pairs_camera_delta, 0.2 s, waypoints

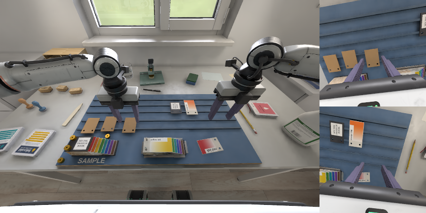R 256 42 455, 0 66 75, 100 -1 1, 66. L -138 57 475, 0 66 75, 100 -1 1, 66. Base. Head 0 49. Camera 456, 0 -66 -75

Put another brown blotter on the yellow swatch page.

L: position x=+0 y=+1 z=+0 rotation rx=+0.1 ry=+0.1 rz=+0.2 | base forward=+0 left=+0 turn_left=+0.0
